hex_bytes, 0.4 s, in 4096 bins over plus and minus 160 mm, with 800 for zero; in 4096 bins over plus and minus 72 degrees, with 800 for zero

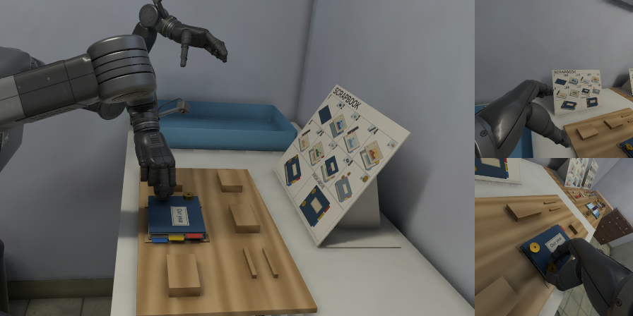R -129 472 976, 0 100 0, 51 0 -86, 17, tips 14 31 124, 24 61 125, 6 63 125, -11 43 56, -22 42 51. L -74 228 1353, 33 65 -68, -94 28 -18, 96, tips 15 12 123, 21 -106 124, 4 -106 125, -13 -107 122, -28 -104 102. Base. Camera 521, 3 36 93, 100 -10 0

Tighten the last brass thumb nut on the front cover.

8057FD8018037F797AF887DB76C82680A82580E8028528248008008008008008008037FB807800800800000800800800800800800800800800800800800800800800800800800
